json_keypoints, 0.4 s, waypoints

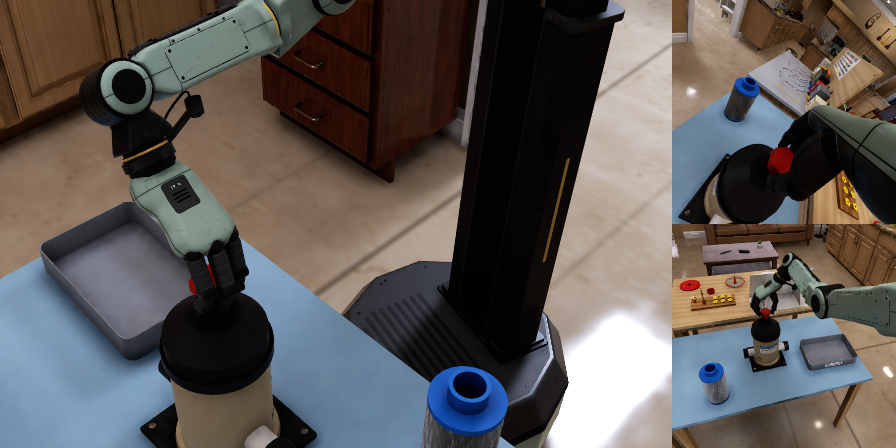R 673 326 344, 0 0 -100, -25 97 0, 43, tips 22 26 149, 28 88 150, 5 88 150, -16 83 145. Camera 903 1094 1155, -35 -65 -67, -88 47 1
{"arm": {"points": [672.8, 325.9, 464.0, 681.0, 295.5, 343.9, 664.9, 356.7, 344.0], "thumb": [21.9, 25.7, 148.9], "index": [27.7, 87.9, 150.2], "middle": [5.0, 88.1, 149.6], "ring": [-16.1, 83.3, 145.5]}}

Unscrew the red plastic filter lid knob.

{"arm": {"points": [674.8, 327.0, 464.6, 681.2, 293.2, 344.7, 669.2, 360.8, 344.6], "thumb": [20.0, 21.6, 147.9], "index": [27.7, 91.7, 150.1], "middle": [5.0, 92.6, 149.4], "ring": [-16.1, 88.3, 145.5]}}
